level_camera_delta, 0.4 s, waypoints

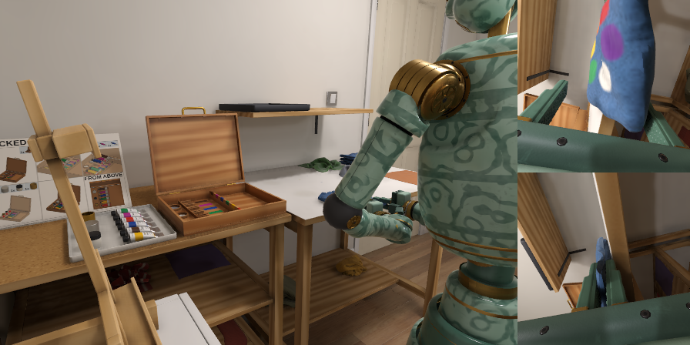R 448 384 1148, -58 3 81, 2 100 -3, 8. L 339 390 1073, -36 4 93, 2 100 -4, 92. Base. Camera 397, 0 23 97, 100 0 0

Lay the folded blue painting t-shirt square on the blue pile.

R500500500500500499496 L498501508500487500501 B500500500
